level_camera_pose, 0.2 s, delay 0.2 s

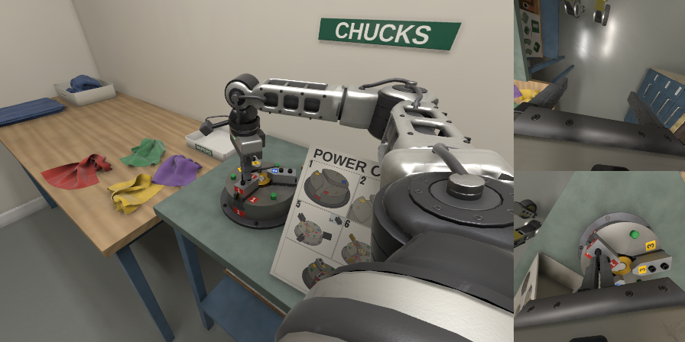R -27 357 488, 0 100 0, -33 0 94, 5. L -366 51 -45, 0 100 0, -61 0 -80, 110. Base. Head -53 36. Camera 1358, 0 58 81, 100 0 0
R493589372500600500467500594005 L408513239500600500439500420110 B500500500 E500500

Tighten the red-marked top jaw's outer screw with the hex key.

R493590371500600500494500600000
